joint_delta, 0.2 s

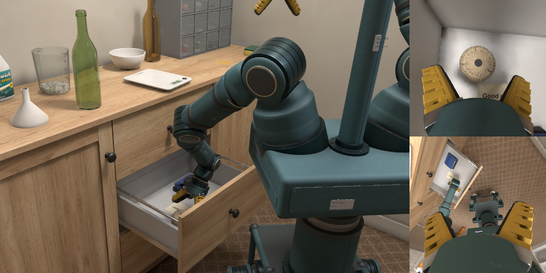R joints -33 38 -4 79 -15 74 35, 554 42 749, 0 0 -100, 0 -100 0, 87. L joints 48 112 41 53 62 -78 -13, 444 330 76, -36 43 -83, 76 65 0, 87. Torso joints 56. Camera -774 430 957, 89 -11 -43, -11 -99 4

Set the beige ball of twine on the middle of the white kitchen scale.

L499532480429505547472500
